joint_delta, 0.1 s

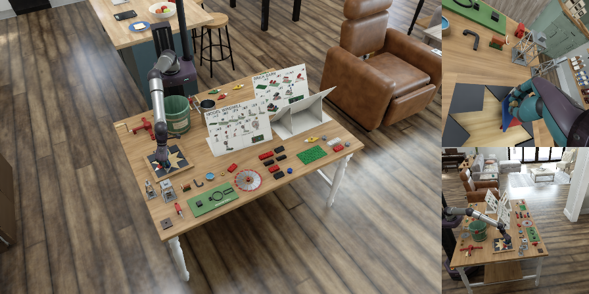R joints 23 78 20 40 -32 38 17, 763 -201 62, -18 2 -98, 92 -34 -18, 6, tips 15 36 125, 24 57 126, 6 57 125, -10 40 64, -22 39 58. Torso joints 712. Base. Camera 2126 -193 1556, -67 17 -72, 30 95 -5

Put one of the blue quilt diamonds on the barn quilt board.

R495514504467502534482494t500504499i499498499m500499500r500500500l500500500 B500500500
